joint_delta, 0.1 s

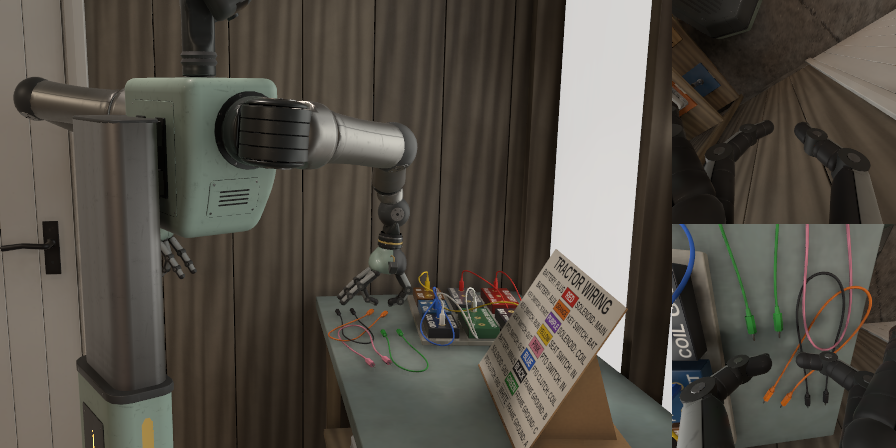R joints 85 -12 -117 48 -67 19 1, 560 81 72, -9 4 -100, -89 45 10, 23, tips 0 -21 129, 23 102 129, 0 19 131, -23 102 129. L joints 75 127 -105 138 -63 -19 34, 151 506 130, 3 9 -100, -45 89 6, 21, tips 0 21 145, 23 -103 129, 0 -19 146, -23 -102 129. Torso joints 859. Base. Camera -540 -1266 606, 57 80 -19, 82 -58 1

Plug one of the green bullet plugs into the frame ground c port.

R462464469439523489495501t500500500i500500500m500500500r500500500 L500500500499500501499501t500501500i500500500m500500500r500500500 B500500500
